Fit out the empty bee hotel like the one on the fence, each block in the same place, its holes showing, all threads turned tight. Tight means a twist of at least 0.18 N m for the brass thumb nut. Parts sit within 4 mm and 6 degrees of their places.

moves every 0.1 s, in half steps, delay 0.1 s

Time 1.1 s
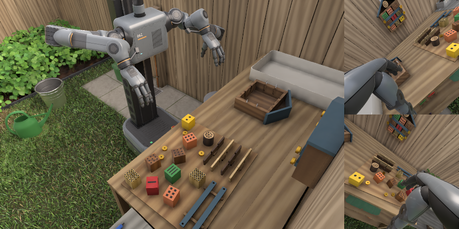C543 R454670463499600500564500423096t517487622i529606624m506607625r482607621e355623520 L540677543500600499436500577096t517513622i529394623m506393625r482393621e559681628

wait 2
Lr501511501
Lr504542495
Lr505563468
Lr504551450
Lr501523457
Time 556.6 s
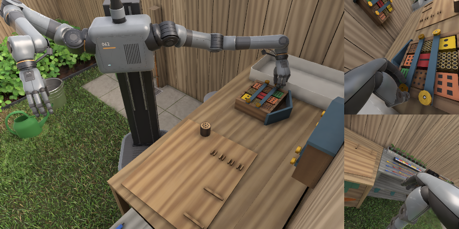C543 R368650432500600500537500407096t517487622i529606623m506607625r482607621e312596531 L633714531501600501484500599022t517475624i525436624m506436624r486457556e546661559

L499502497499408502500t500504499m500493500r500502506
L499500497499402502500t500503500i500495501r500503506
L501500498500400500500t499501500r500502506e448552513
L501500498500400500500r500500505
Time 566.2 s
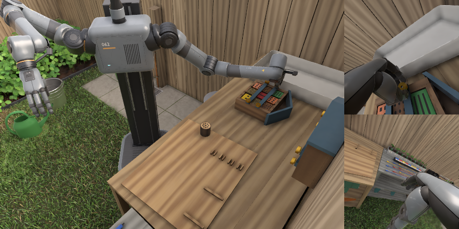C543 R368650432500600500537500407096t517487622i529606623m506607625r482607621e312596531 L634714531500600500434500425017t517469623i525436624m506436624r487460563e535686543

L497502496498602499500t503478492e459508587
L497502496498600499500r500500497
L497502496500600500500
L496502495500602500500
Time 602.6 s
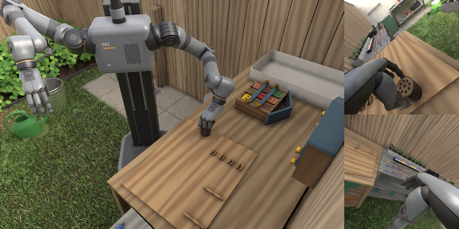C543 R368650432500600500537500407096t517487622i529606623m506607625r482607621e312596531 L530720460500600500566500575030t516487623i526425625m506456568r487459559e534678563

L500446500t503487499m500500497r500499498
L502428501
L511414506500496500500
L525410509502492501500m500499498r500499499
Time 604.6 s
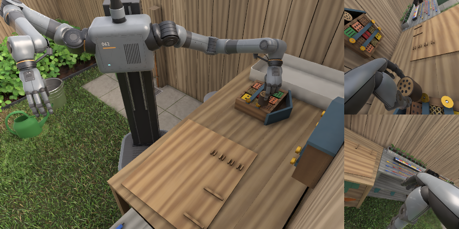C543 R368650432500600500537500407096t517487622i529606623m506607625r482607621e312595531 L609694487499600500505500600030t516486624i526425625m506455563r486457556e544666560

L598498529499476497500
L598500529499476497500
L588512526501478498500e525468466
L574526523501480498500e521474468
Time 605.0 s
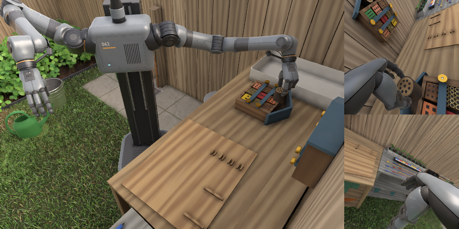C543 R368650432500600500537500407096t517487622i529606623m506607625r482607621e312595531 L627694493499600500489500599030t516486624i526425625m506455563r486457556e548662554

L549536514502486496500
L524538506502492496500
L508524502
hold
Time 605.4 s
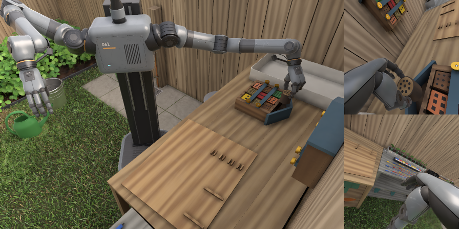C543 R368650431500600500537500407096t517487622i529606623m506607625r482607621e312596531 L636702496500600501481499598030t516486624i526425625m506455563r486457556e551659548

hold
hold
hold
hold
L499502497500498500500
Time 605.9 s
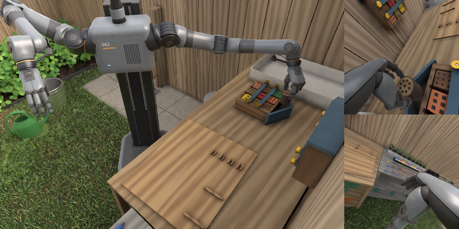C543 R368650432500600500537500407096t517487622i529606623m506607625r482607621e312596531 L636702496500600501481499598030t516486624i526425625m506455563r486457556e551659548

L499506497
L501508498499498502500
L502508496501498503500
L502506496
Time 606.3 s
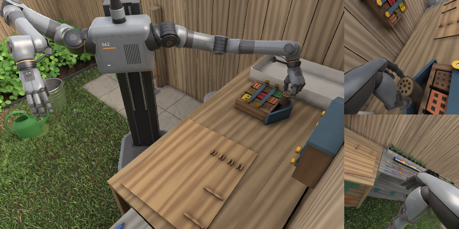C543 R368650432500600500537500407096t517487622i529606623m506607625r482607621e312596531 L636704495499600501479499598030t516486624i526425625m506455563r486457556e551659547

L500506496502498501500
L499506497
L500508500
L500510500
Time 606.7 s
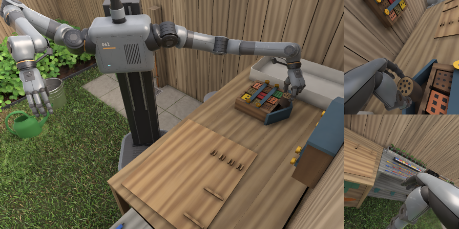C543 R368650432500600500537500407096t517487622i529606623m506607625r482607621e312596531 L636706495499600502478498598030t516486624i526425625m506455563r486457556e551660547

L500510500
L500510500
L500510500
L500510500
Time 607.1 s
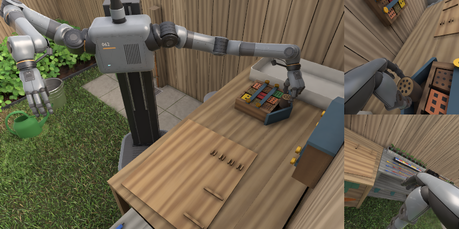C543 R368650432500600500537500407096t517487622i529606623m506607625r482607621e312596531 L636708495499600502478498598030t516486624i526425625m506455563r486457556e551660546

L500510500
L498510499
L498508499
L500508500
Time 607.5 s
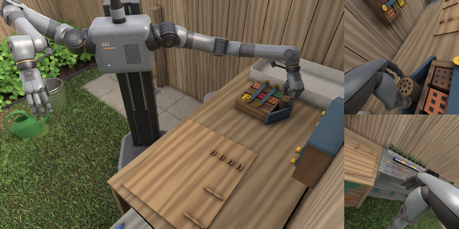C543 R368650432500600500537500407096t517487622i529606623m506607625r482607621e312596531 L636710495499600502478498598030t516486624i526425625m506455563r486457556e551661546

L499510502
L500510500
L500510500
L500508500
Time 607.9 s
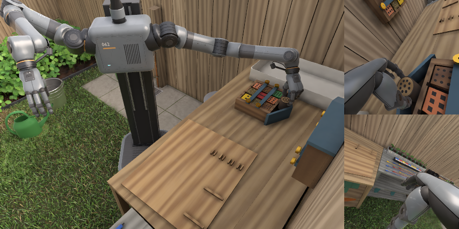C543 R368650432500600500537500407096t517487622i529606623m506607625r482607621e312596531 L636713495499600502478498598030t516486624i526425625m506455563r486457556e551662545

L499510502
L500508500
L500508500
L500504500
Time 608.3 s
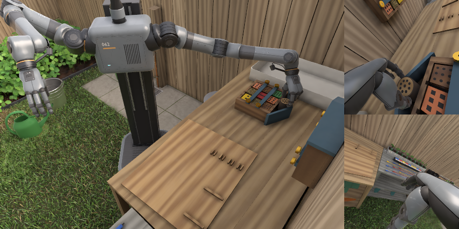C543 R368650432500600500537500407096t517487622i529606623m506607625r482607621e312596531 L636715495499600502478498598030t516486624i526425625m506455563r486457556e550662544

L500502500
hold
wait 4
L499498502
hold
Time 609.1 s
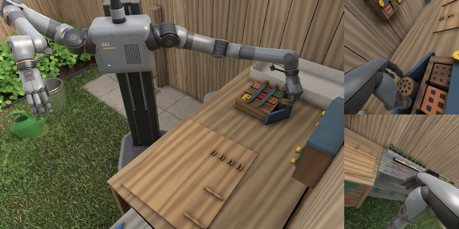C543 R368650432500600500537500407096t517487622i529606623m506607625r482607621e312596531 L636715495499600502478498598030t516486624i526425625m506455563r486457556e550662544

L500498500
hold
hold
Lt501494499i499506499
Lt500501500i500501500
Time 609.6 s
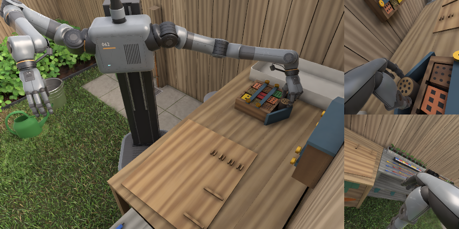C543 R368650432500600500537500407096t517487622i529606623m506607625r482607621e312596531 L636715495499600502478498598030t516487624i526425625m506455563r486457556e551662544

Li500499500
Lt500501500i500498500
Lt500501500i500498500
Lt500503500i500495500m500501502r500501502
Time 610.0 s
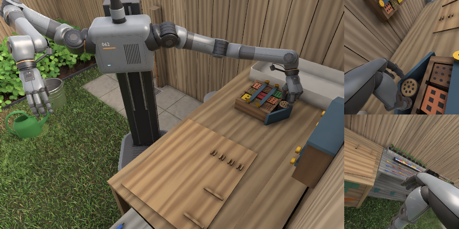C543 R368650432500600500537500407096t517487622i529606623m506607625r482607621e312596531 L636715495499600502478498598033t516488624i526423625m506455563r486457556e551662544

Lt501502500m500500506r500501505
Lm500500506r500501505
Li500498500m500500506r500501506
Lm500500505r500501505
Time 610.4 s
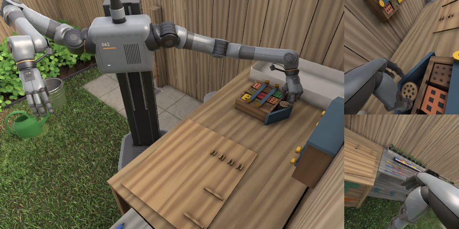C543 R368650432500600500537500407096t517487622i529606623m506607625r482607621e312596531 L636715495499600502478498598037t517490624i527418625m506456570r487459562e551662544

Lm500500505r500501504
L500498500
L500490500r500500501
L500476500
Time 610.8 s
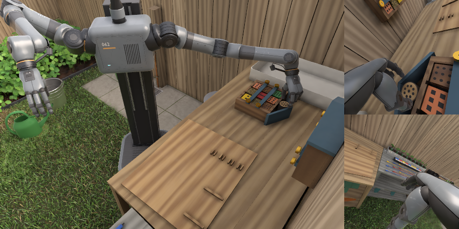C543 R368650432500600500537500407096t517487622i529606623m506607625r482607621e312596531 L636714495499600502478498598037t517491624i527418625m506456574r487460566e551662545

L496458503
L493438505
L480430517498500499500
L461432536
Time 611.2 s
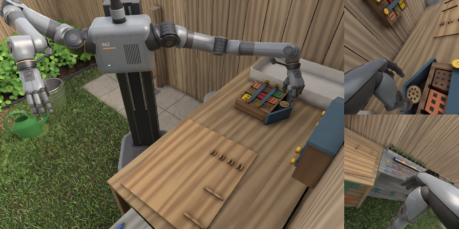C543 R368650431500600500537500407096t517487622i529606623m506607625r482607621e312596531 L634702496500600501478499598037t517491624i527418625m506456575r487460566e550660550

R499500502 L444442554
L433452564
L433462564
L438468558499502502500e455510564
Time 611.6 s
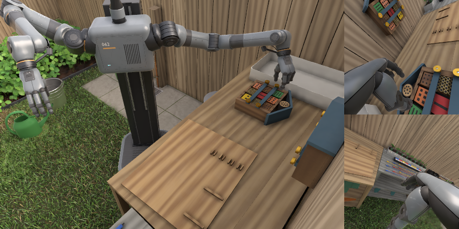C543 R367650432500600500537500407096t517487622i529606623m506607625r482607621e312596531 L621691509501600501478499598037t517491624i527418625m506456575r487460566e541664567

L448476547
L460484538499500502500
L476490524
L490496511
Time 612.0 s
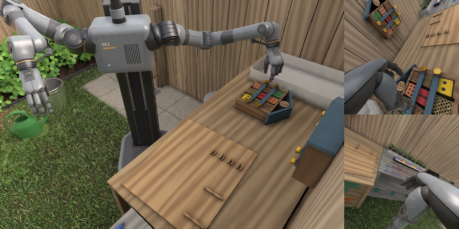C543 R367650432500600500537500407096t517487622i529606623m506607625r482607621e312596531 L613686517501600500478500598037t517491624i527418625m506456575r487460566e535665575

hold
hold
hold
hold
